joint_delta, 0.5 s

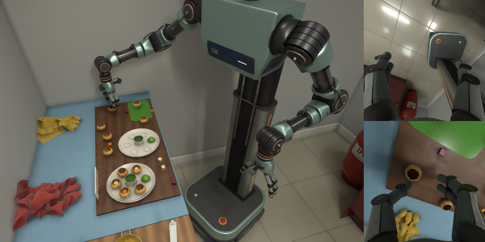R joints -1 52 79 52 -82 -103, 399 -559 81, 0 0 -100, -7 100 0, 51, tips 0 -35 146, 12 33 147, -12 33 147. L joints -43 13 130 10 -86 98, 189 270 44, 0 0 -100, 0 -100 0, 126, tips 0 75 145, 12 -74 147, -12 -74 147. Torso joints 808. Base. Camera 816 551 859, -50 -60 -63, -77 64 -1

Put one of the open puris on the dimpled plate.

R516494421499537446504t500498500i500502500m500502500
